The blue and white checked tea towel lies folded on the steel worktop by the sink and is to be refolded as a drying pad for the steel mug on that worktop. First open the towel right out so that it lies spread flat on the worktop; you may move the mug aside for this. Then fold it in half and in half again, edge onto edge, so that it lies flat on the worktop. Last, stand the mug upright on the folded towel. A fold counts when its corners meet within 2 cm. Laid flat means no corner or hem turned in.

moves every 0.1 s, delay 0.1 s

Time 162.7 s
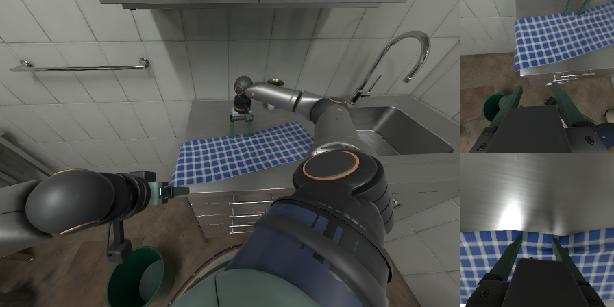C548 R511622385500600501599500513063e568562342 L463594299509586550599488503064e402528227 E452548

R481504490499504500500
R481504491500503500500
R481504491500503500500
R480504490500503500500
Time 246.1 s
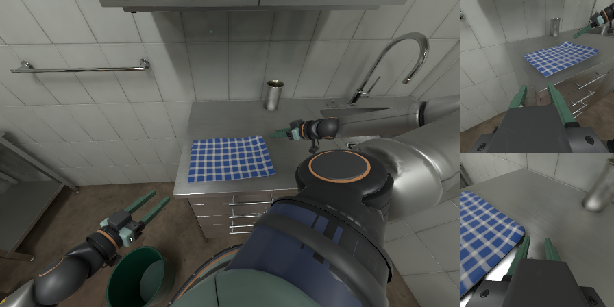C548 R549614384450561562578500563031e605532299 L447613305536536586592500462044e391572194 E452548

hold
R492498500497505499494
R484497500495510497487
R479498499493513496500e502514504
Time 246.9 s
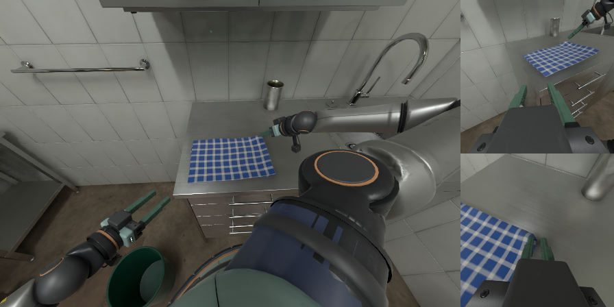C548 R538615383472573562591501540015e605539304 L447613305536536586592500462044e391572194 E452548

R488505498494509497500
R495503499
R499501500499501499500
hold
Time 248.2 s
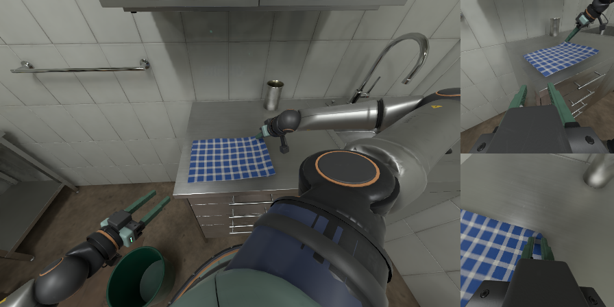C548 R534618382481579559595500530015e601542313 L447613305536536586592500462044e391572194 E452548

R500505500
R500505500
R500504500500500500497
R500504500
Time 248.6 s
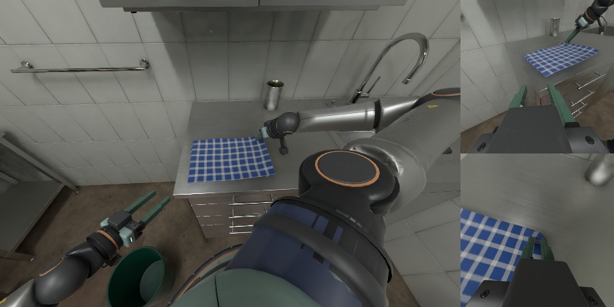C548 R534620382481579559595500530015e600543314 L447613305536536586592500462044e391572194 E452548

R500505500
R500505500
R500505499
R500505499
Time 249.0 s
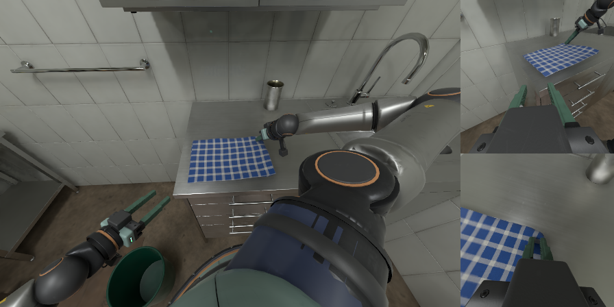C548 R534622382481578559595500530012e600543314 L447613305536536586592500462044e391572194 E452548

R500500500500500500503
R500500500499500500500
hold
hold
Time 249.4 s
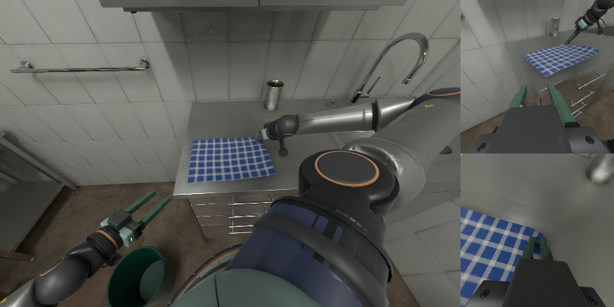C548 R534622382481578559595500530012e600543314 L447613305536536586592500462044e391572194 E452548

hold
hold
R500493500500500500497
R500486500
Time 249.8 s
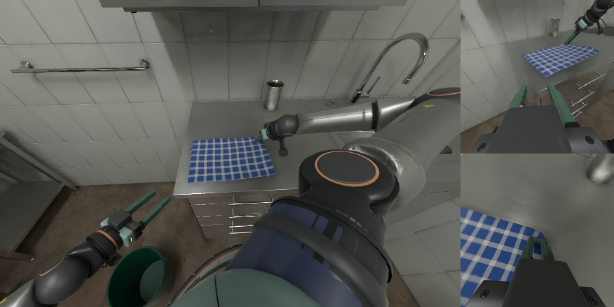C548 R534622382481579559595500530015e600543315 L447613305536536586592500462044e391572194 E452548

R500489500
hold
hold
hold
R500500500500500500503
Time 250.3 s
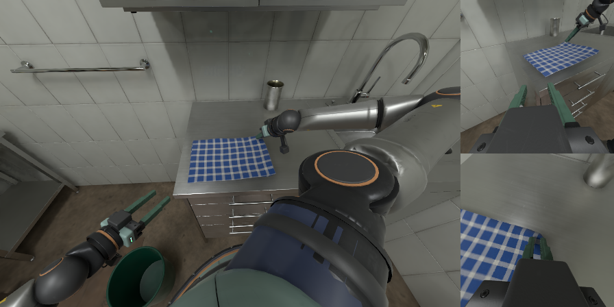C548 R534618382481579559595500530012e601542313 L447613305536536586592500462044e391572194 E452548

hold
hold
R501486505500500500505
R503472512500501500511
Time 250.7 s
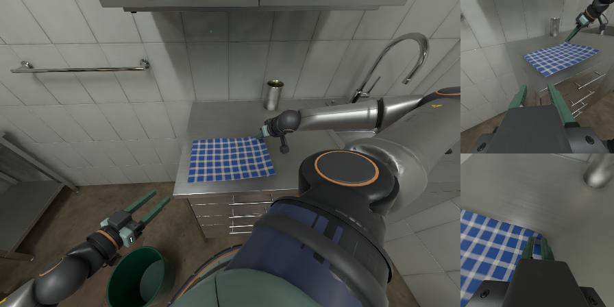C548 R534618382481579559595500530015e601542313 L447613305536536586592500462044e391572194 E452548

R506468523502504497500
R508468534505508495506
R509470540506509494500
R510471542506509494506
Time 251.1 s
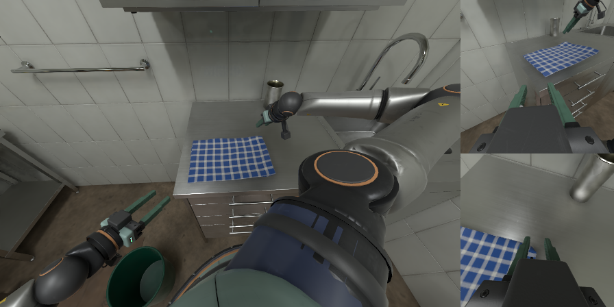C548 R536605391488577562597496524032e600541314 L447613305536536586592500462044e391572194 E452548

R510473542506509494500
R510474544506510494500
R510479544505508495500
R511482547504506497500
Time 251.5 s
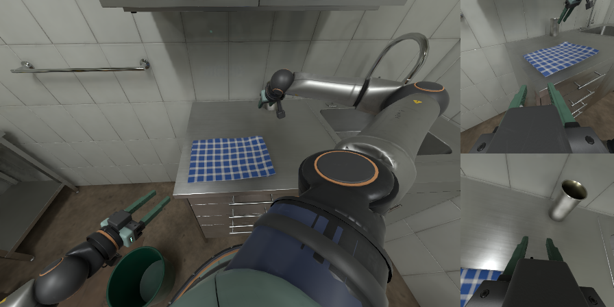C548 R540593410504572569599486510038e593544324 L447613305536536586592500462044e391572194 E452548

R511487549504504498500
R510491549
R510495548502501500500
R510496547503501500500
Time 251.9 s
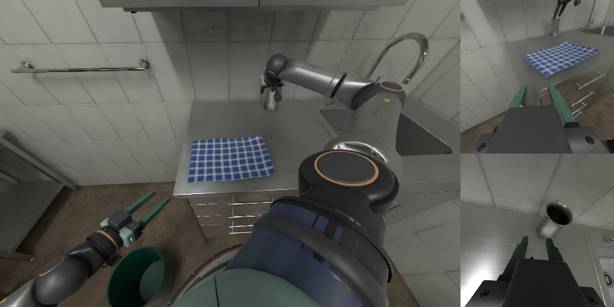C548 R545587431510569571598483503038e584549333 L447613305536536586592500462044e391572194 E452548

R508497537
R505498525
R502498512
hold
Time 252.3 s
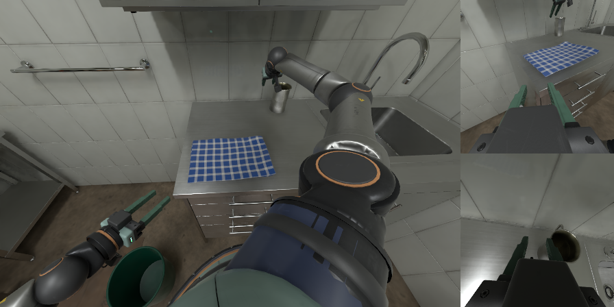C548 R548586446511568572598483501038e574552340 L447613305536536586592500462044e391572194 E452548

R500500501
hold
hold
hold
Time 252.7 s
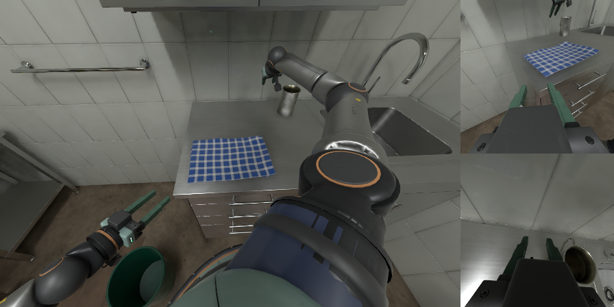C548 R548586448511568573598483501038e573552340 L447613305536536586592500462044e391572194 E452548

R508496489501501500500
R516492478
R521494472
R520500471
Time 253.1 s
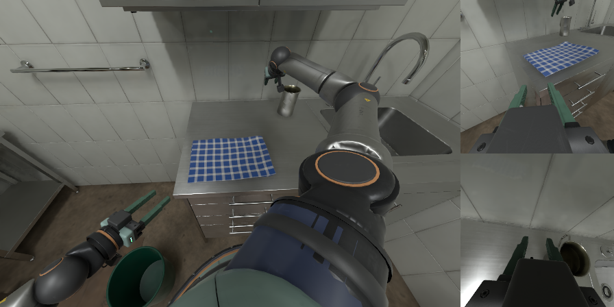C548 R552584443512567574598482500038e579550337 L447613305536536586592500462044e391572194 E452548

R517504475e526491478
R514506479e519495482
R508504488
hold
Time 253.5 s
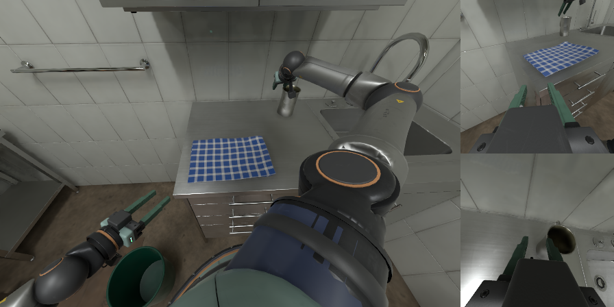C548 R559585432512566574598482500038e590546327 L447613305536536586592500462044e391572194 E452548

hold
hold
R509501502500499500512
R517503504499499500511
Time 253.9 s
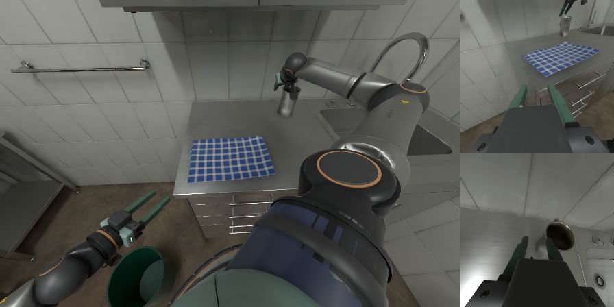C548 R560585431512567574598483500038e591546327 L447613305536536586592500462044e391572194 E452548

R515509508
R506515512
R502518514
R502518513500500500497
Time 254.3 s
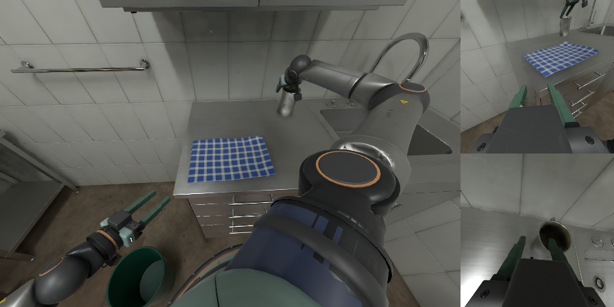C548 R565589435511567573598483501049e590546327 L447613305536536586592500462044e391572194 E452548

R503518512
R502516512
R501510507
hold
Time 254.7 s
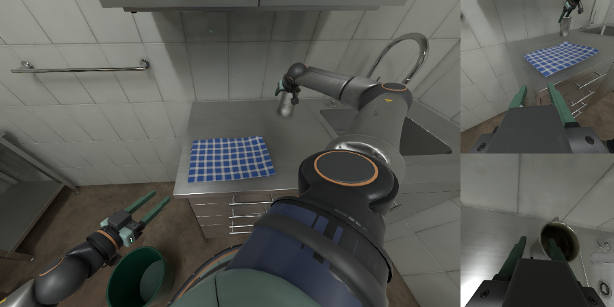C548 R567596440511567573598483501046e587548331 L447613305536536586592500462044e391572194 E452548

hold
hold
R501499503500500500484
R503498505501500500460
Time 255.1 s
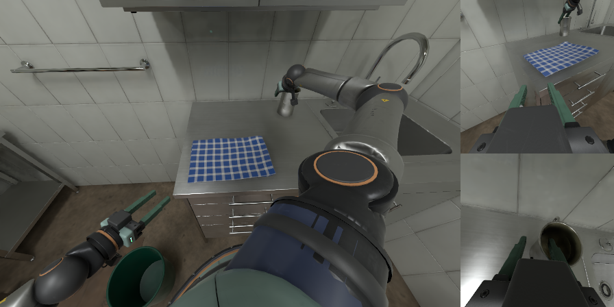C548 R566597441511567573598482501046e586548331 L447613305536536586592500462044e391572194 E452548

R502498504501500501460
R501499501500500501464
hold
hold
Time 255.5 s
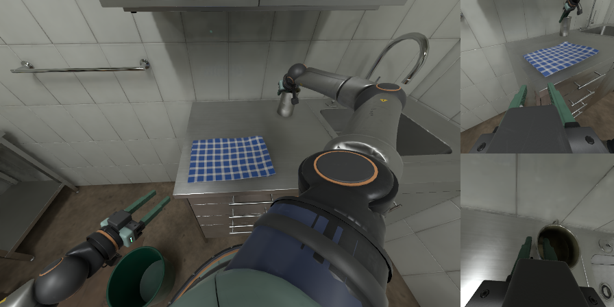C548 R567597442511567573599483501019e586549332 L447613305536536586592500462044e391572194 E452548

hold
hold
hold
R498491498
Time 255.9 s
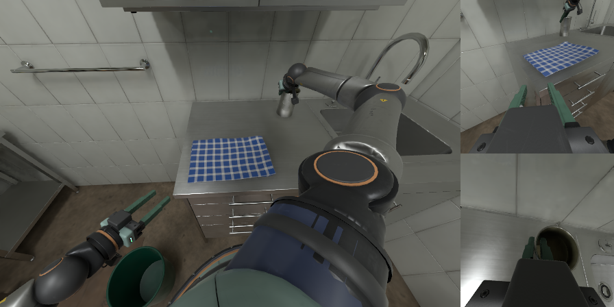C548 R567597442511567573598482502012e586549332 L447613305536536586592500462044e391572194 E452548

R496481495
R496477494
R497480494
R499488497
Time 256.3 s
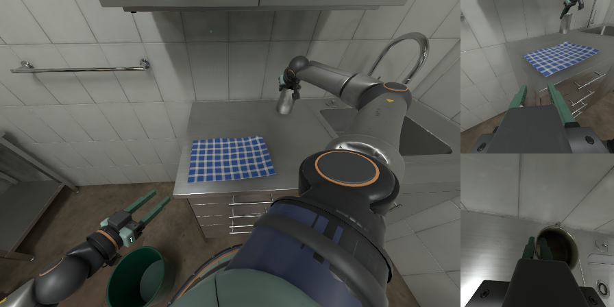C548 R566590440510567573599483501011e587548331 L447613305536536586592500462044e391572194 E452548

R500495499
hold
R500499500500500499500
hold
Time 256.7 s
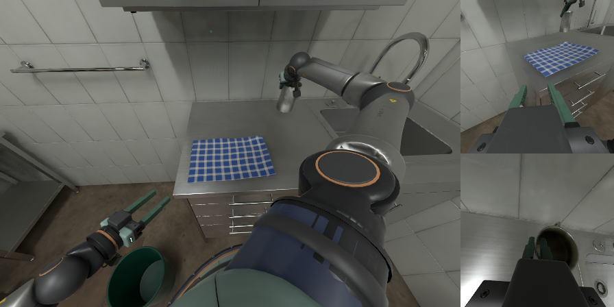C548 R566588439510567573599483501011e587547330 L447613305536536586592500462044e391572194 E452548

hold
R490499490
R480498480500501499500
R474496472
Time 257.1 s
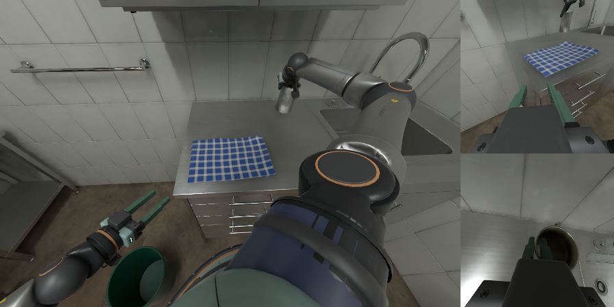C548 R562588436511567573598483501011e588547329 L447613305536536586592500462044e391572194 E452548

R469495467500501499500
R467495466500502499500
R467495465
R466496465499501500500
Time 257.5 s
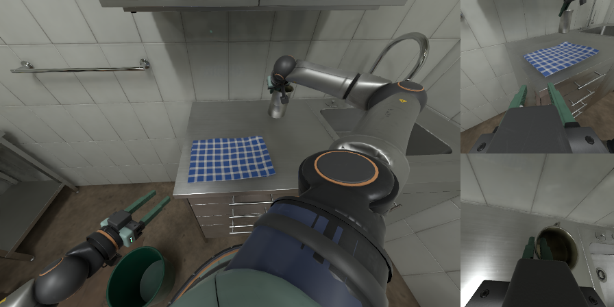C548 R549586422514567573598481499011e590546327 L447613305536536586592500462044e391572194 E452548

R466497465499502499500
R465498465
R466498466500502499500
R466499465
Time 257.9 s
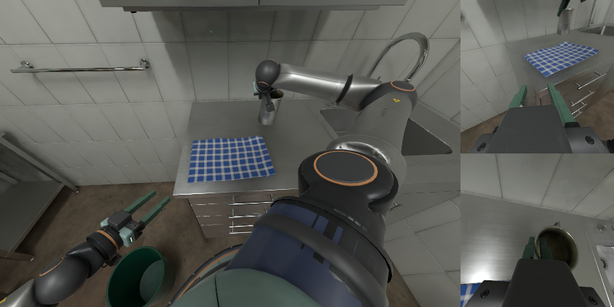C548 R534584407516568572598480496011e588547329 L447613305536536586592500462044e391572194 E452548

R466500466499501499500
R466501466499501499500
R466502466500502500500e473507519 Le500500500
R466503466500502500500
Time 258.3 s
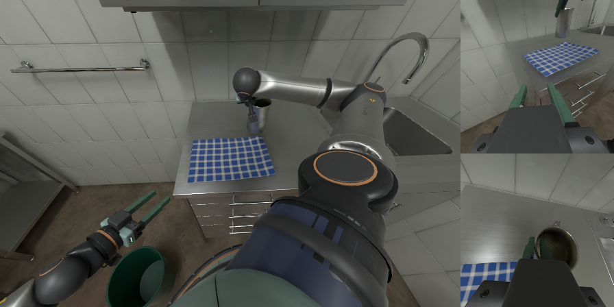C548 R519585392518568571598479494011e580550336 L447613305536536586592500462044e391572194 E452548

R466501467500501499500
R472503472499501499500
R477502478e473499512
R481502480e477486510
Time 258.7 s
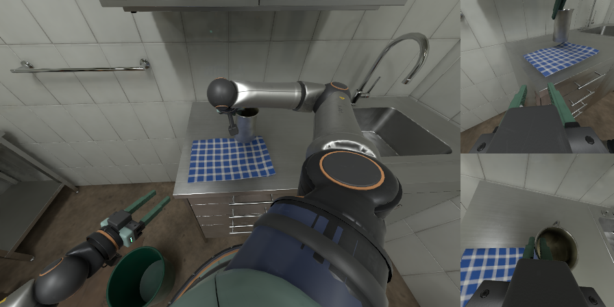C548 R506586378520568570597479492011e565553344 L447613305536536586592500462044e391572194 E452548

R479501478500501499500e472475509 Le500499500
R474503473499502499500e463469509
R474505474499502499500e460471506
R482509482e472483503
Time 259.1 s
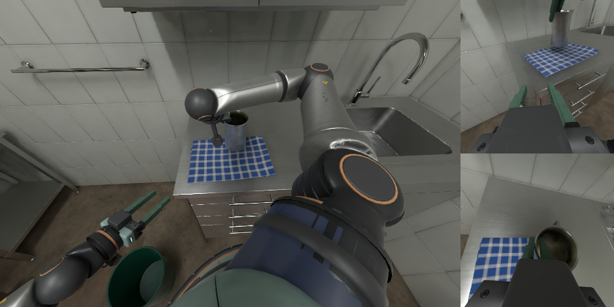C548 R495588368522568570597478491011e552544348 L447613305536536586592500462044e391572194 E452548

R491513490e484492501
R497516496e491494500
R500513499e494496499
R500506500
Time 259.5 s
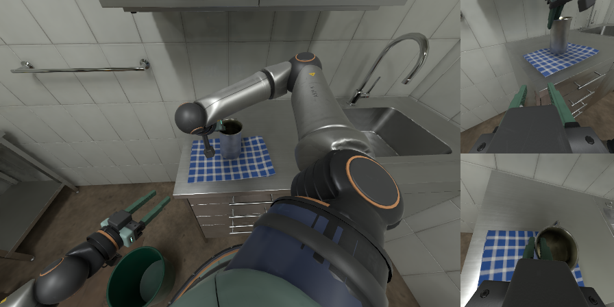C548 R492594364523568569597478490011e543539348 L447613305536536586592500462044e391572194 E452548

R500501500500500499500
hold
hold
hold
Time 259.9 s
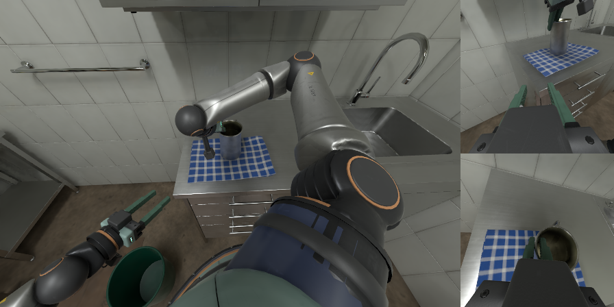C548 R492594364523568569597477490011e542538348 L447613305536536586592500462044e391572194 E452548

R500501500e500497500
R500502500e500495500
R500502500e497494499
R500502499e499496500
R500503499e498499500
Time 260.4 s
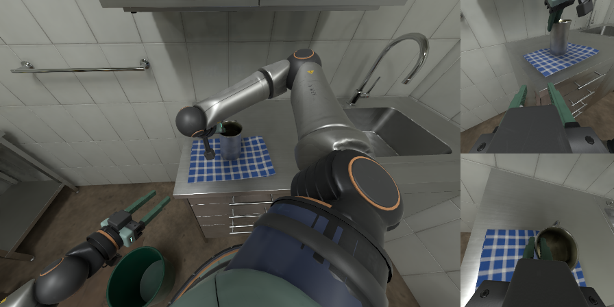C548 R491595364523568569597478490011e542537348 L447613305536536586592500462044e391572194 E452548

R500502500
R500502500
R500499500
hold
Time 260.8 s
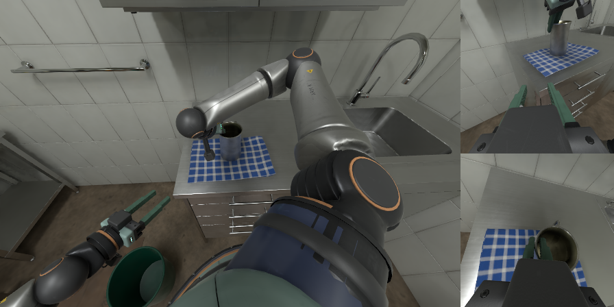C548 R491596364523568569597478490011e541536348 L447613305536536586592500462044e391572194 E452548

hold
hold
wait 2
R500500500500500500525
hold
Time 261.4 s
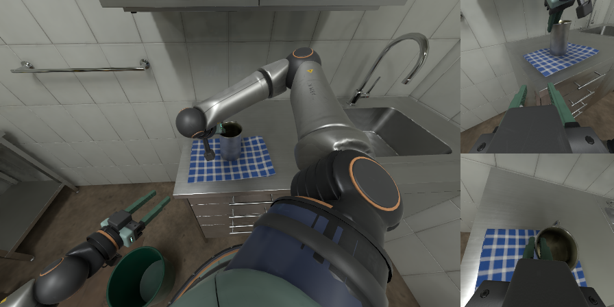C548 R491596364523568569597478490011e541536348 L447613305536536586592500462044e391572194 E452548

hold
hold
hold
hold
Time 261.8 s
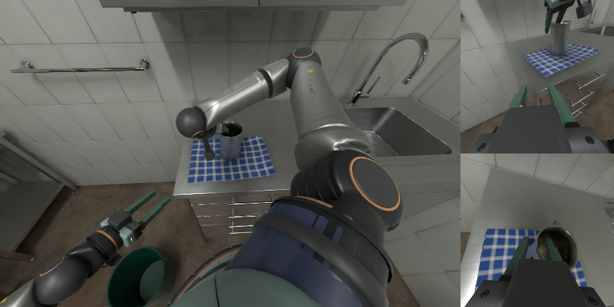C548 R491596364523568569597478490036e541536348 L447613305536536586592500462044e391572194 E452548

R500497498
R498489493
R496481489e494485497
R496478488e493478495
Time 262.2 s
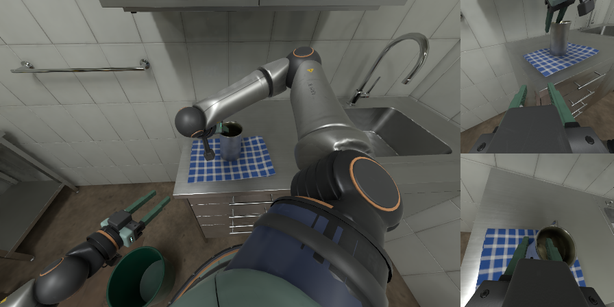C548 R491594363523568569597478490036e541536348 L447613305536536586592500462044e391572194 E452548

R497477488500500500503e493475493
R497473488e494471491
R496469488e495467488
R496466488e496464484
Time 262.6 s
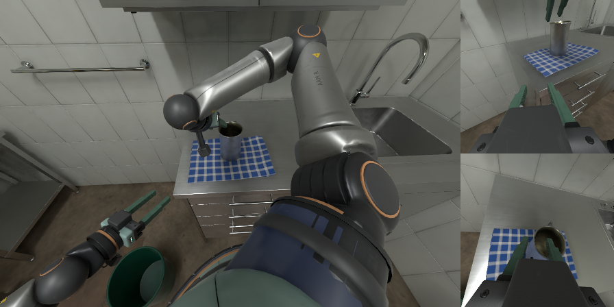C548 R489583357522568569597478491039e538524345 L447613305536536586592500462044e391572194 E452548

R495463489500501500508e497463481
R495462489e499466480
R496464490500500499504e500472481
R496471493e501478484
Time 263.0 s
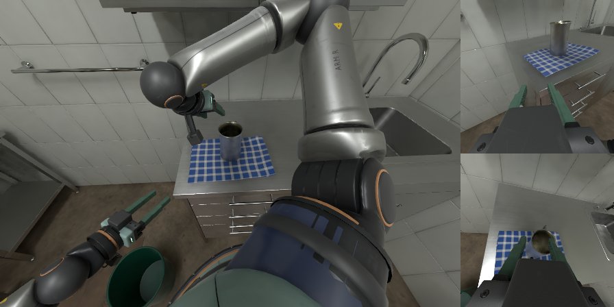C548 R487567352523569569597478490047e537509337 L447614305536536586592500462044e391572194 E452548

R497481496e501484487
R499492499
R500498500
hold
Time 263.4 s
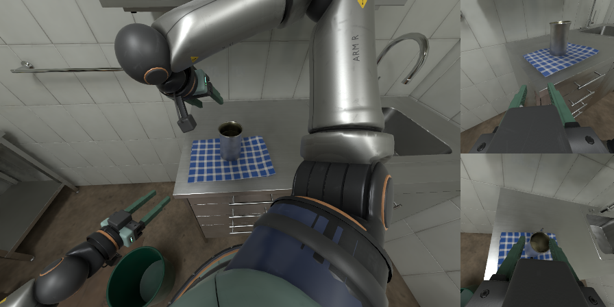C548 R486558349523568569597477491051e538502332 L447613305536536586592500462044e391572194 E452548

hold
hold
hold
hold
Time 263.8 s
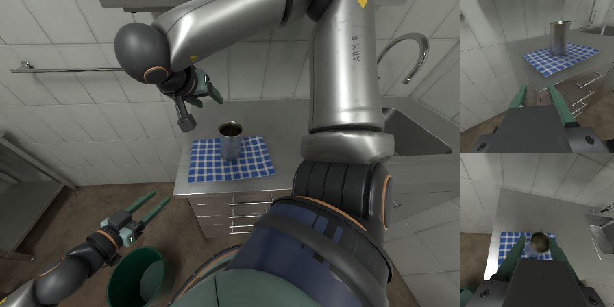C548 R486558349523568569597477490051e538502332 L447613305536536586592500462044e391572194 E452548

hold
hold
hold
hold
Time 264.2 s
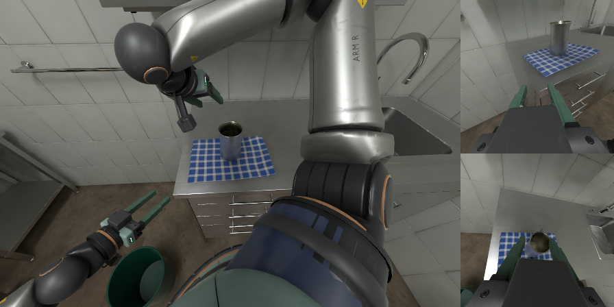C548 R486558349523568569597477490051e538502332 L447613305536536586592500462044e391572194 E452548

done
